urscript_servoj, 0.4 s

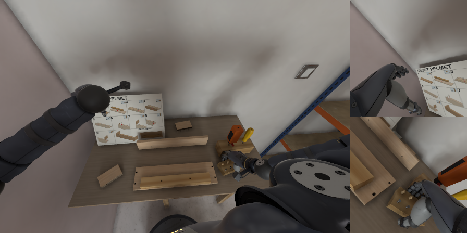R joints 57 95 -127 125 -30 -37 116, 259 -406 886, 0 0 -100, 100 -8 0, 73, tips 15 2 124, 21 91 125, 4 90 125, -13 92 122, -27 90 108. L joints 72 23 -68 106 12 -105 77, 621 99 1212, 40 14 -91, -85 -31 -42, 96, tips 15 9 124, 21 -102 125, 4 -102 125, -12 -102 122, -27 -99 105. Torso joints 841. Base. Camera 123 -33 1553, 63 -28 -72, -41 -91 0
servoj([0.9946, 1.6565, -2.2204, 2.1828, -0.5166, -0.6448, 2.0168]) # right
rq_move(60) # right
set_thumb([0.015, 0.002, 0.124]) # right
set_index([0.021, 0.091, 0.125]) # right
set_middle([0.004, 0.090, 0.125]) # right
set_ring([-0.013, 0.092, 0.122]) # right
set_little([-0.027, 0.090, 0.108]) # right
servoj([1.2540, 0.4028, -1.1841, 1.8520, 0.2179, -1.8359, 1.3461]) # left
rq_move(0) # left
set_thumb([0.015, 0.009, 0.124]) # left
set_index([0.021, -0.102, 0.125]) # left
set_middle([0.004, -0.102, 0.125]) # left
set_ring([-0.012, -0.102, 0.122]) # left
set_little([-0.027, -0.099, 0.105]) # left
set_torso([0.841])
set_base([0.000, 0.000, 0.0000])

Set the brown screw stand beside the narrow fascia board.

servoj([0.9912, 1.6373, -2.2258, 2.1682, -0.5223, -0.6523, 2.0322]) # right
rq_move(58) # right
set_middle([0.004, 0.092, 0.125]) # right
set_ring([-0.012, 0.092, 0.122]) # right
servoj([1.2544, 0.4026, -1.1839, 1.8508, 0.2183, -1.8355, 1.3456]) # left
set_thumb([0.015, 0.010, 0.124]) # left
set_middle([0.004, -0.103, 0.125]) # left
set_ring([-0.012, -0.103, 0.121]) # left
set_little([-0.028, -0.101, 0.104]) # left
set_base([0.000, 0.000, 0.0002])
